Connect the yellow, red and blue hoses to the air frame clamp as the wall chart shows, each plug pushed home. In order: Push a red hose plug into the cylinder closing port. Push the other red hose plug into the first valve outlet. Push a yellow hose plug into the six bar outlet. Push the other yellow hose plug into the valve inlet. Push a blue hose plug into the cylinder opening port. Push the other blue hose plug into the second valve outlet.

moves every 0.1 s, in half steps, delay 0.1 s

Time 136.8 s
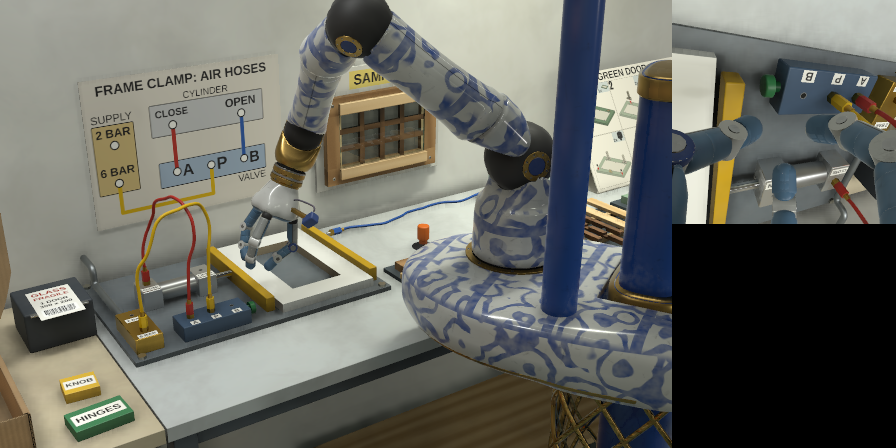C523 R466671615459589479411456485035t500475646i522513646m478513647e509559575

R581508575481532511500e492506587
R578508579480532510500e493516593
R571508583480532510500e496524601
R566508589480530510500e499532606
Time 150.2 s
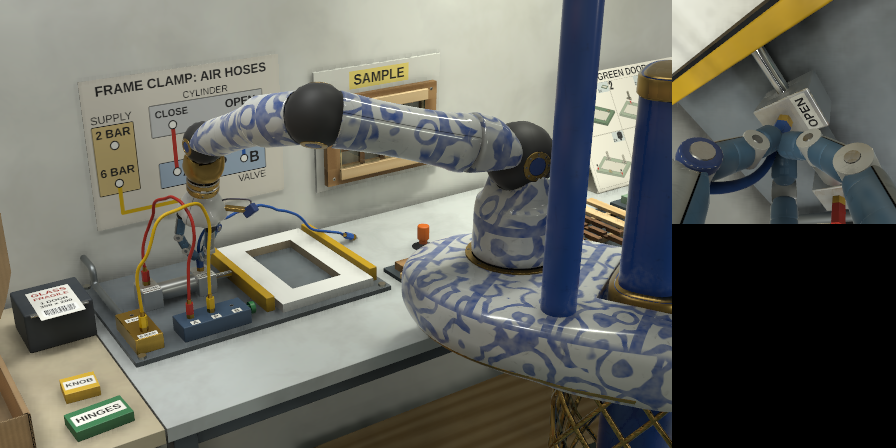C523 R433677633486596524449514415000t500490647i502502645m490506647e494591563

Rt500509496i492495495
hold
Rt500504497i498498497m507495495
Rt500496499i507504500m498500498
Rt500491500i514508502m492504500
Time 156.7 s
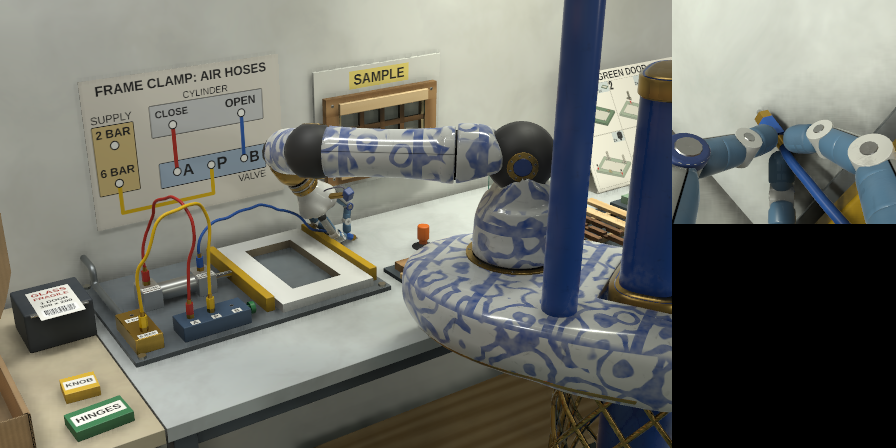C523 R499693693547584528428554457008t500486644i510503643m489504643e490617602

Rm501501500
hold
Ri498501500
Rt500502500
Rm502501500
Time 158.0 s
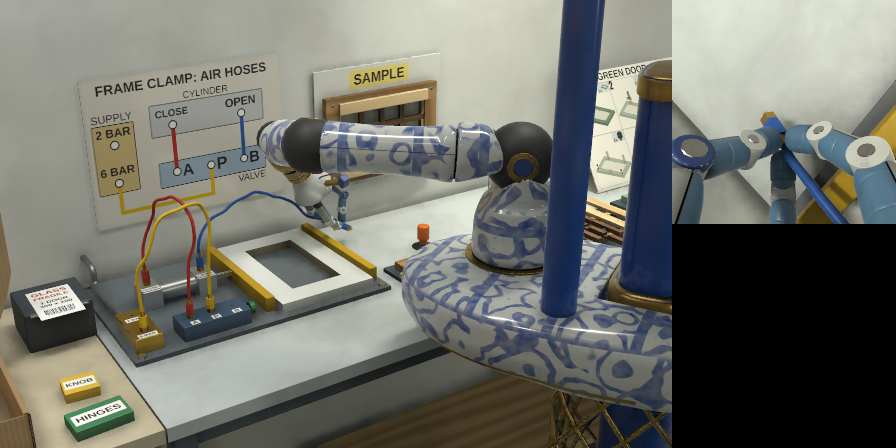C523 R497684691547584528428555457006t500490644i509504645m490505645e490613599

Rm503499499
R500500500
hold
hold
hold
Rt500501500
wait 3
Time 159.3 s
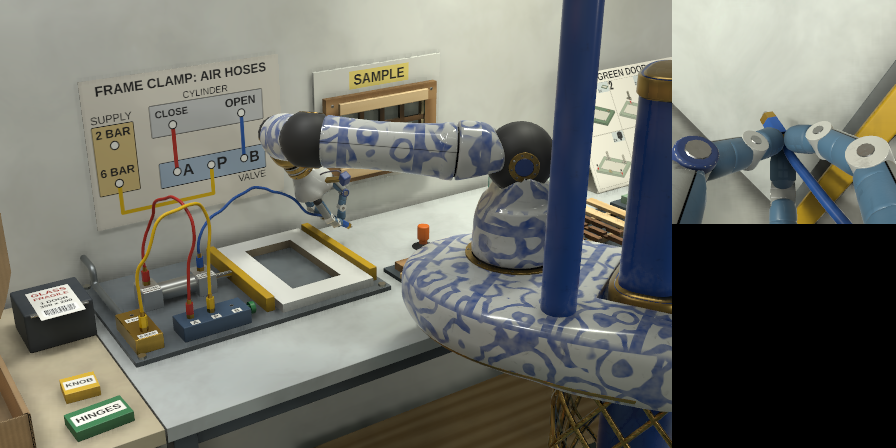C523 R498682685543586527423551461004t500491644i509504645m490505644e489606591

R512462411503520524500e505440415
R512458404505522527500e514430412
R509458399503524528500e523430407
R503460397503524528500e532436406
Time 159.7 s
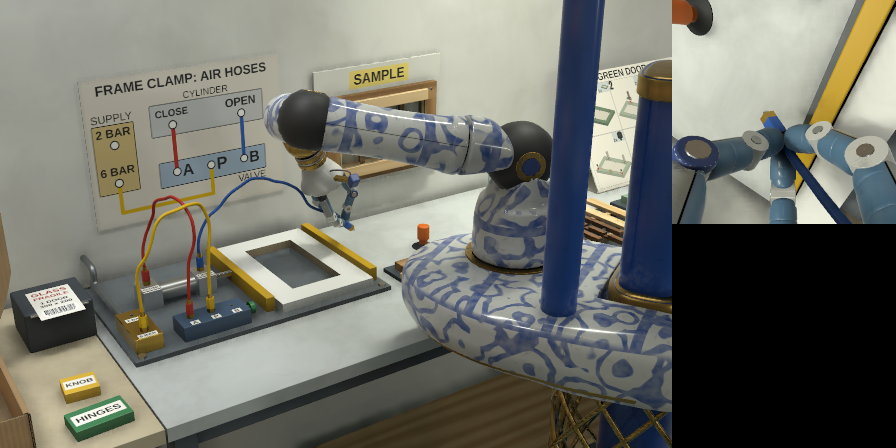C523 R500674666528593525410534475004t500491644i509504645m490505645e492592572

R494462398502524529500i495499498e538442409
R486466396499524529500e544450410
R476472398498524527500e549458414
R465478400496524528500t500501500e552466420
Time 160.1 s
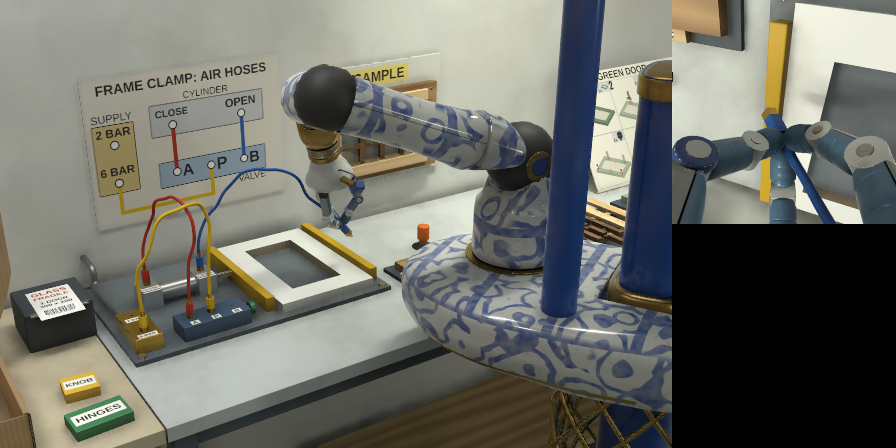C523 R498667644511597522401513491004t500491644i509504645m490505645e501581552

R455482403494524529500e552474424
R448484407494524529500e551482429
R438488413494524529500m504498498e549488438
R432492422494524529500e543494448
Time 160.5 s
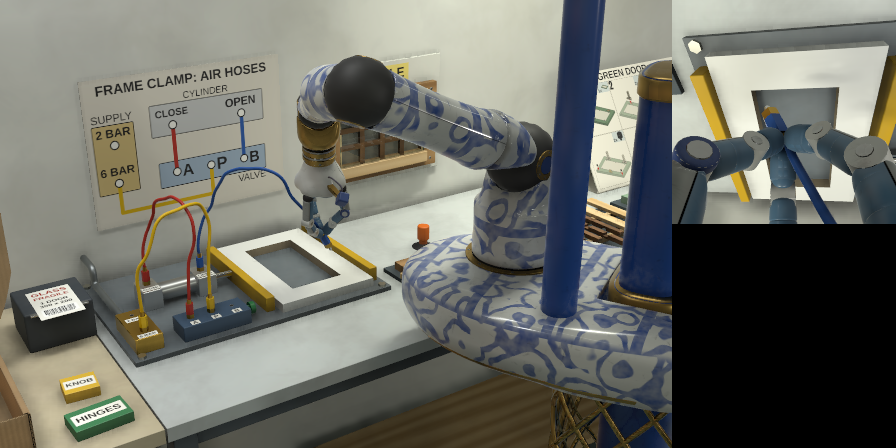C523 R488663623494598518401492509004t500491644i509504645m490505645e513577536

R424496432492524529500e531500462
R417500440489524528500e520502476
R412506451489524528500i495499498e508506486
R411510461490522530500e499512491
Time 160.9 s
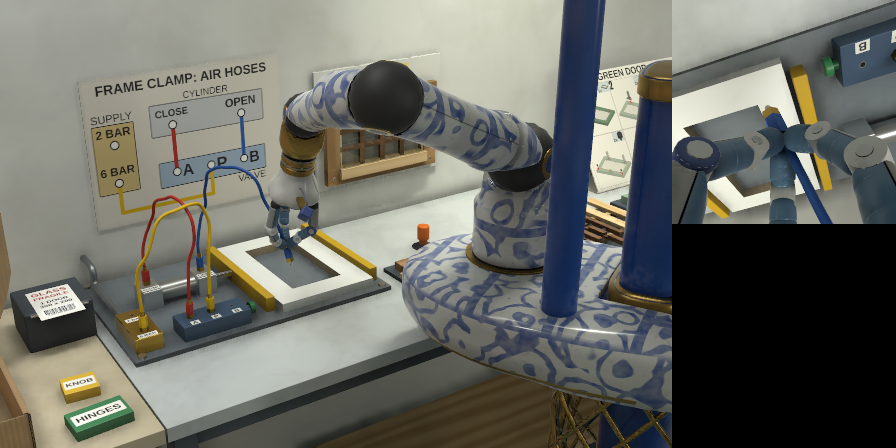C523 R471663609477596515408474528004t500491644i509503645m490505645e517578530

R419522470491518527500e490518499
R431534479490516522500e483522506
R450538491491512517500e479524508
R468534498494508513500
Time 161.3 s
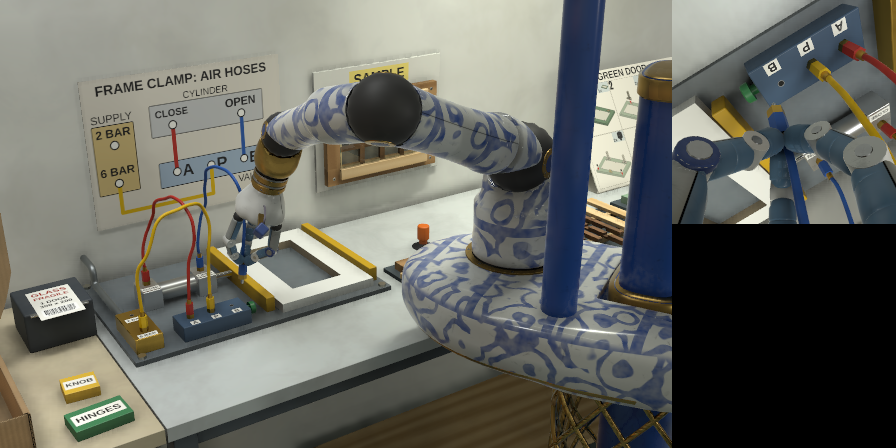C523 R455668602464592512418462543004t500491644i509503645m490504645e515582530

R485522502
hold
hold
hold
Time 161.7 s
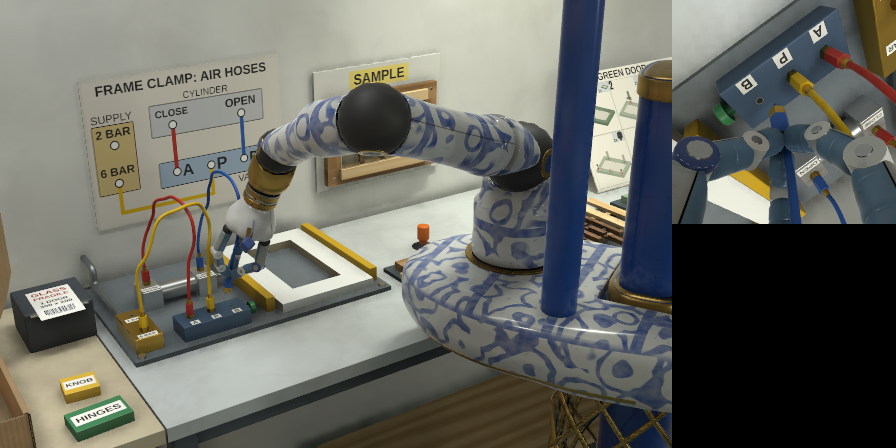C523 R452672602460591512421460546004t500491644i509503645m490504645e513584531

hold
R496504498510500489500
R493508497520500476500
R491510496525500471500
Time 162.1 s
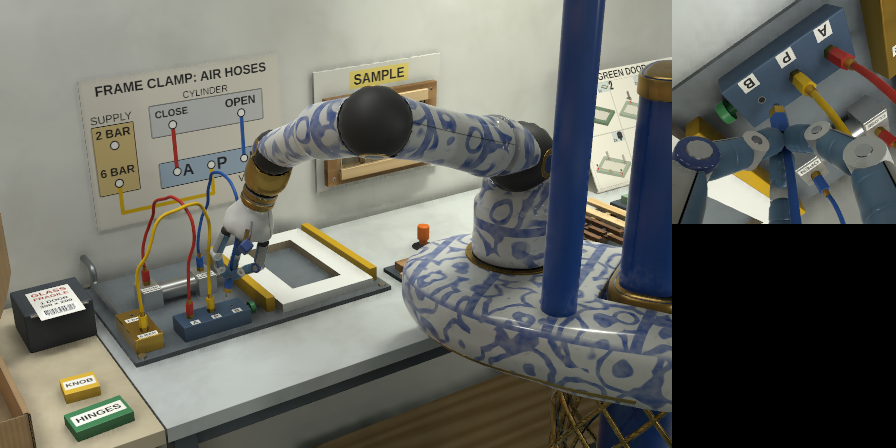C523 R452673602468593518417463543004t500491644i509503645m490504645e514587528

R492510498523500472500e499556475
R496506498516500483500
R499504498506500494500
R501500502
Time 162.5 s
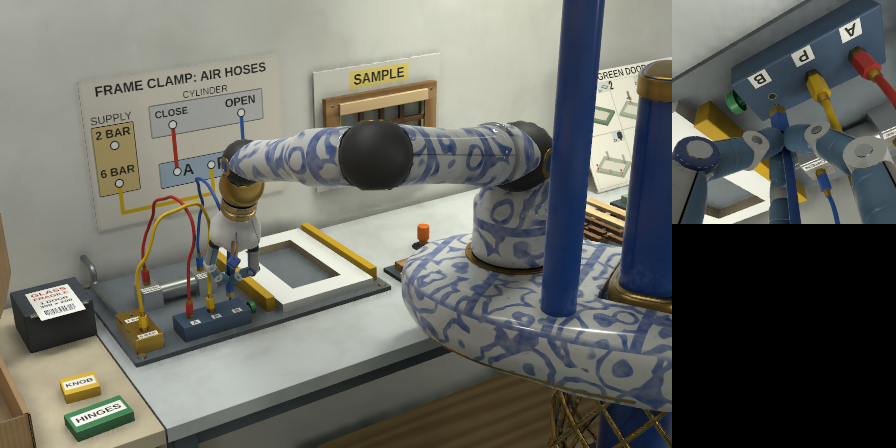C523 R451674602480594529413470539004t500491644i509503645m490504645e513595525

hold
hold
R500504500497500499500
R500510500496500498500
R501510502
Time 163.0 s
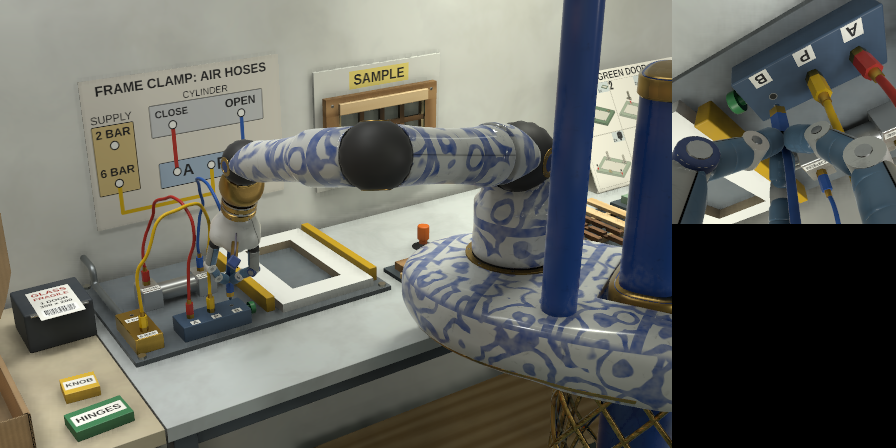C523 R451675602481594528413470539004t500491644i509503645m490504645e513595526

R502508499
R502508499
R500510500
R501508502
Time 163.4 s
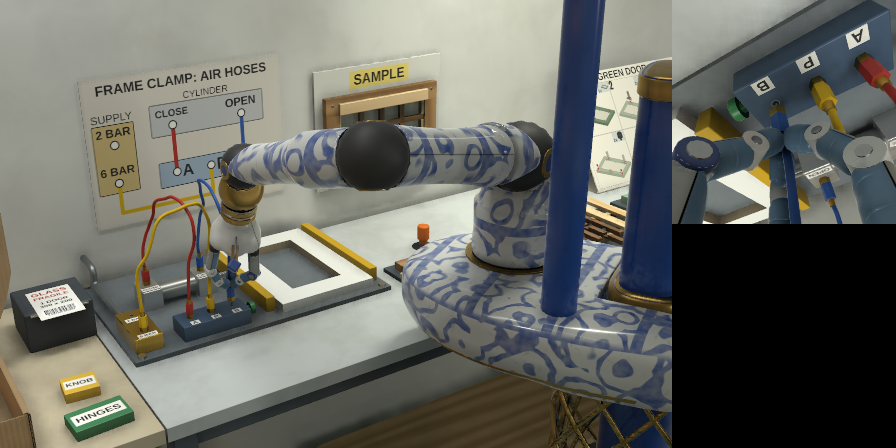C523 R451677602481594527413471539004t500491644i509503645m490504645e512595526

R500506500
hold
R500504500
hold
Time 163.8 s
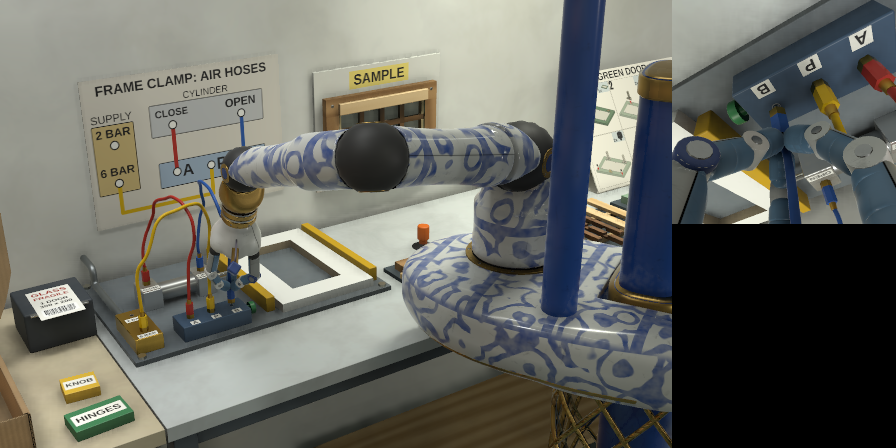C523 R451678602481594527413471539004t500491644i509503645m490505645e512595526

hold
R500508500
R502512499
R501516497
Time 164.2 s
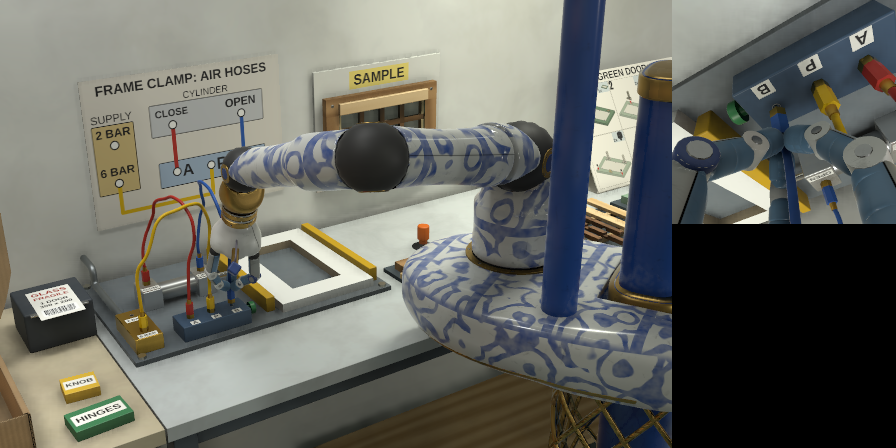C523 R451678602481594527413471539004t500491644i509503645m490505645e512596526

R499518498t500501500i495498498m506498498
R500520500t500502499i494498497
R500522500t500502499m507497498
R500524500i493497497
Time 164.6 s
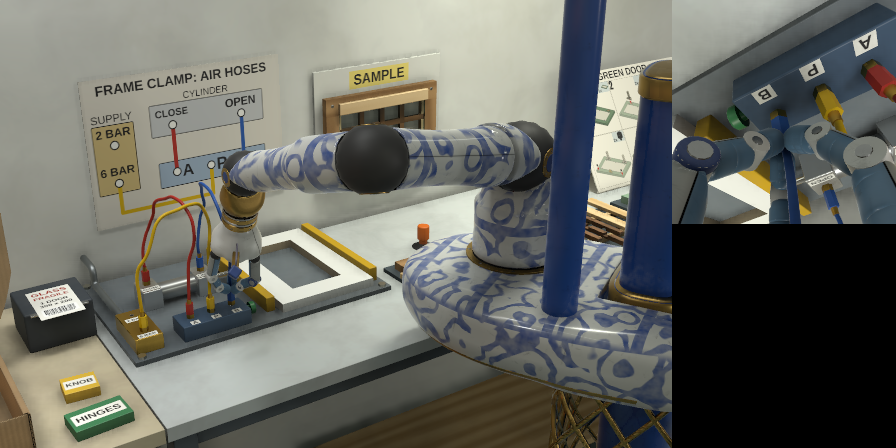C523 R451680602481594527413471539003t500492644i508504645m489505645e512596526

R498522501
hold
hold
R499506503
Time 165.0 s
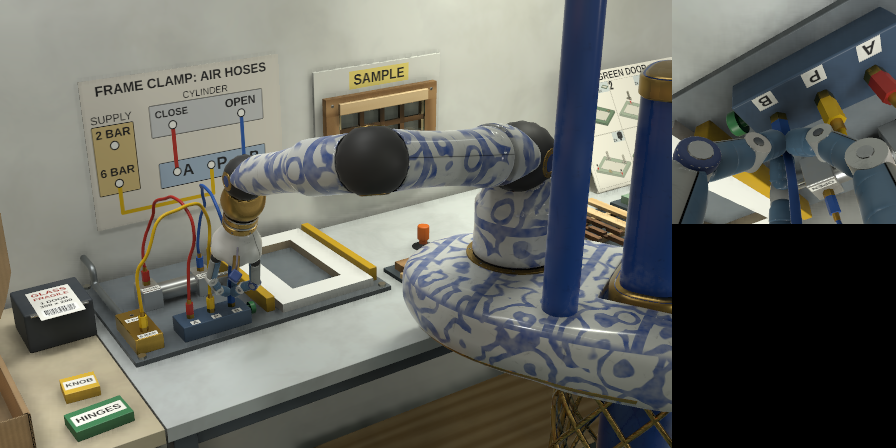C523 R451681601480594527413470539003t500493643i507505644m488506646e512597526

R501496502e500502500
R501490502
R501488502
R500488500t500502499m509497495
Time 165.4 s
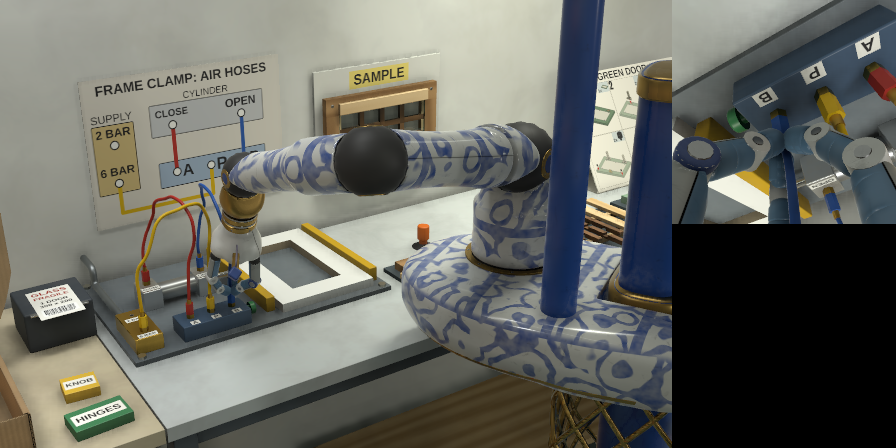C523 R451680602481594527413471539003t500492644i508503645m489504646e512596526

Rm508497496
Rt500501500i495499497m506499497
R500496500
R500498500
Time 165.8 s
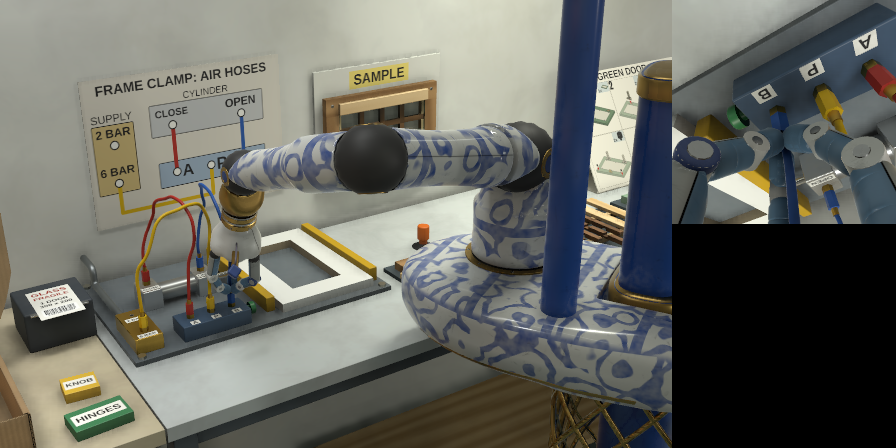C523 R451679602481594527413471539003t500491644i509503645m490504646e512596526

Ri494499497
R502498499
hold
R500500500m506498497
hold
R500498500
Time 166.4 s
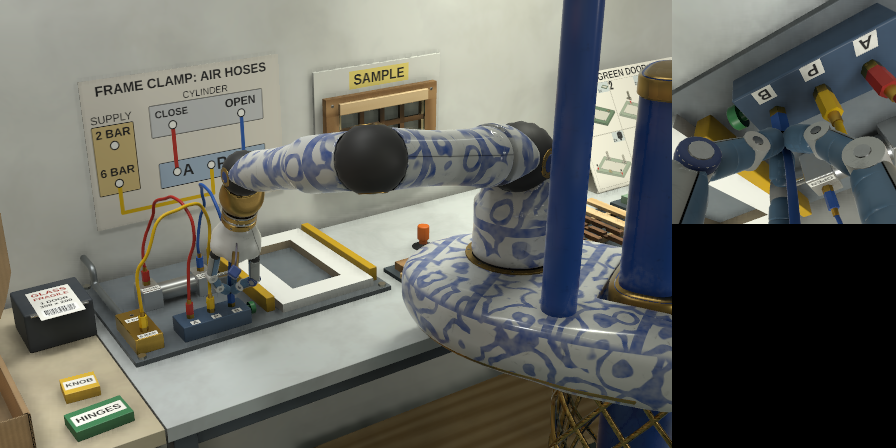C523 R451679602481594527413471539003t500492644i509503645m490504646e512596526

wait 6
R500500500i495499498m505499498
Rt500496501i500502499m501501499
Rt500491502i506505501m495504501
Rt500489502i508507501m493505501
Ri508506501m493505501
Ri505503501m496503501
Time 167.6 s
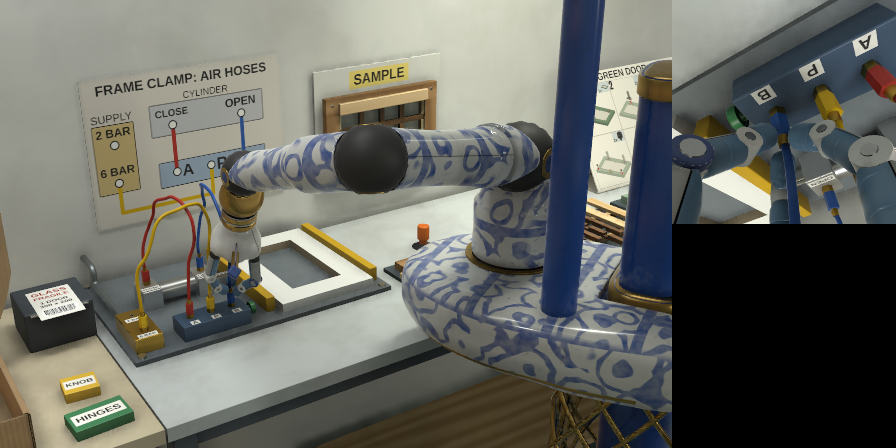C523 R451679602481594527413471539017t500483646i514508646m485508646e512596526

Ri503502501
Ri503502501
R500498500
R500496500
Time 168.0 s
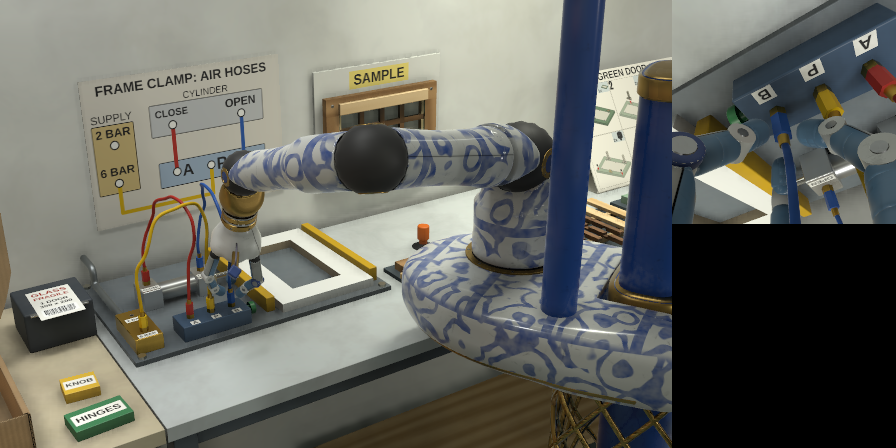C523 R451679602481594527413471539023t500480647i517509646m482510647e512596526

R500496500
hold
R503496498
R513492494
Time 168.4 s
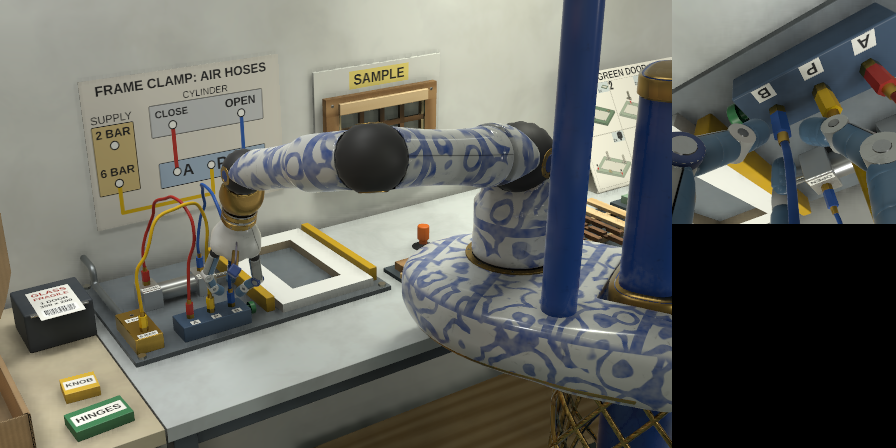C523 R451679601481594527413471539025t500480647i518510647m482510647e512595526

R523486491i500501500
R531478486i499500500
R537474484i499499500
R542476488e531480479
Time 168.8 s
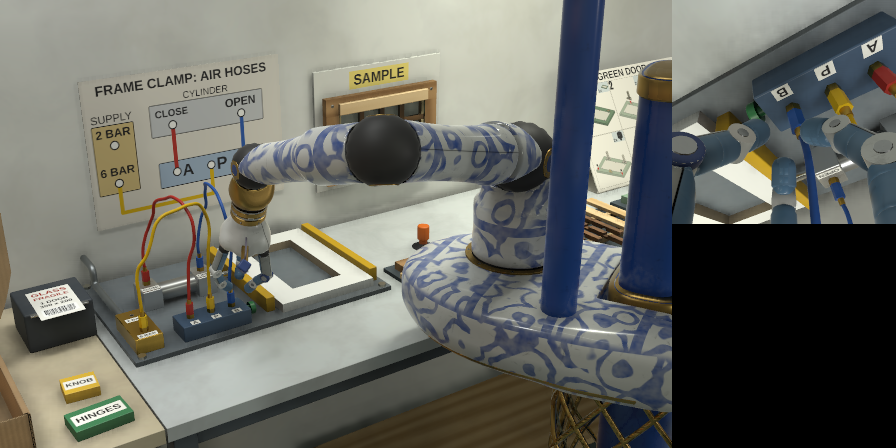C523 R458675599481594527413471539024t500480647i518511647m482510647e517591522

R546478498t500495500i504502500m496502500e527482483
R552480508t500489500i509505500m491505500e523478491
R562482521t500484500i513508500m487508500e519474496
R571484536t500487500i512507500m488507500e510470505
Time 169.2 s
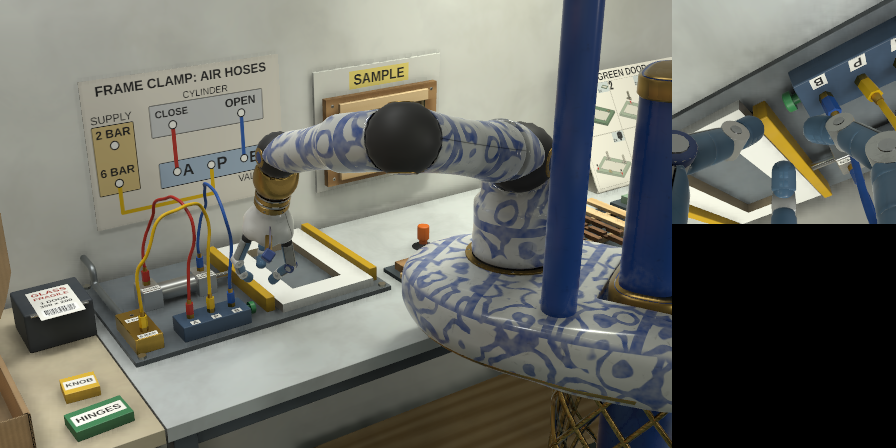C523 R469670600480594527413471539041t500471647i525514647m476514647e523586520

R577486542t500492500e506468513
R575488543e502470515
R568490538e499476514
R554492531e497484514
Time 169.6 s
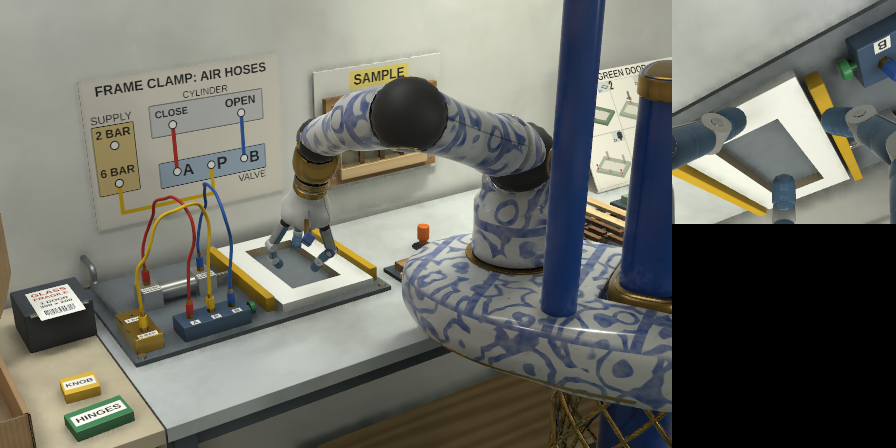C523 R484668609480594527413471539059t500463647i532519647m468519647e524579523

R537494522
hold
hold
R500500500
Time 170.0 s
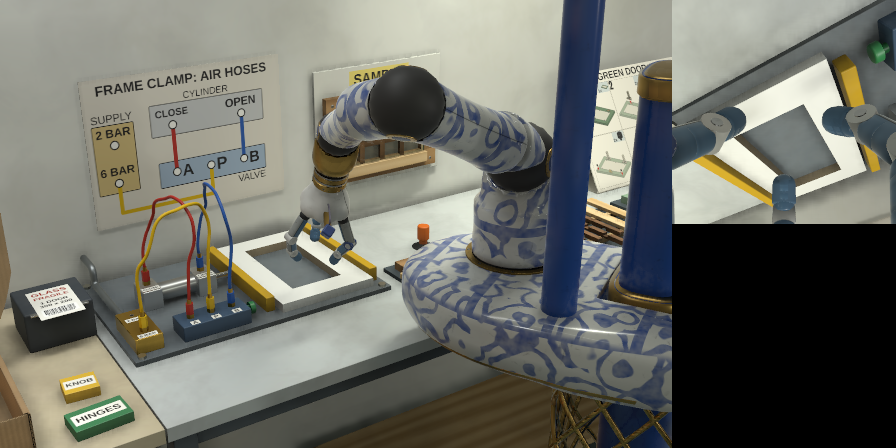C523 R489667612481594527413471539059t500463647i533519647m468519647e523577524

hold
hold
hold
hold
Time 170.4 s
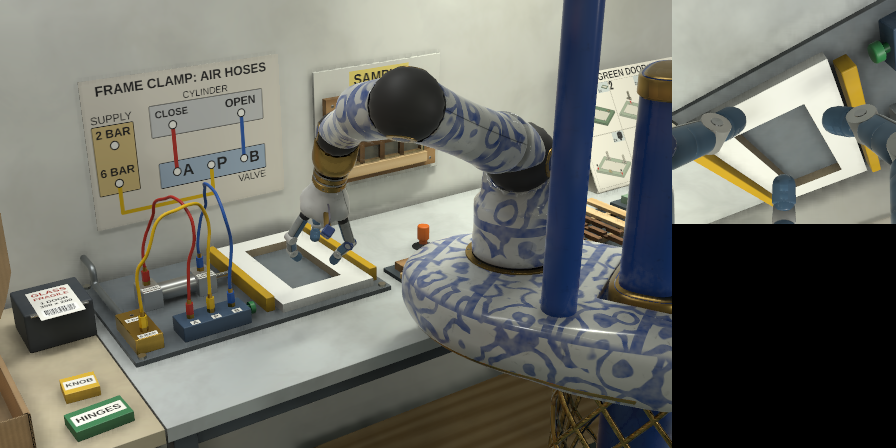C523 R489667612481594527413471539059t500463647i533519647m468519647e523577524

hold
hold
hold
hold
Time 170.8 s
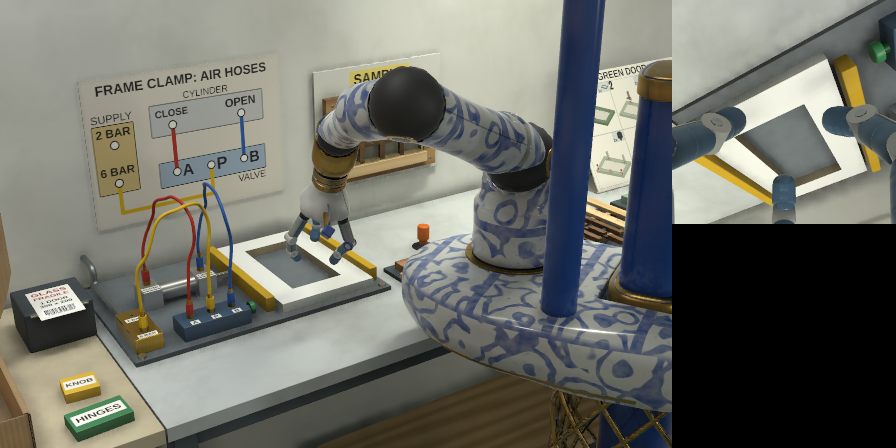C523 R489667612481594527413471539059t500463647i533519647m468519647e523578524

done
